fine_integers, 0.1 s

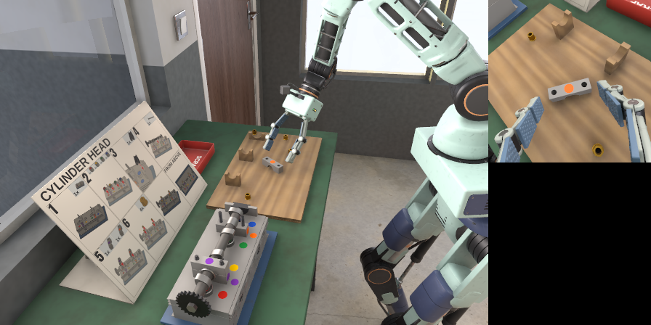R 449 -202 62, 49 39 -78, 63 -78 0, 86. Base. Camera 532 778 688, 2 -83 -56, -100 1 -6
44941,-20208,6177,-26146,-9196,-9210,8628,0,0,0

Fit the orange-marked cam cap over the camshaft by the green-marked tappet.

45798,-19499,4766,-26135,-9309,-9211,8630,-8,0,-1
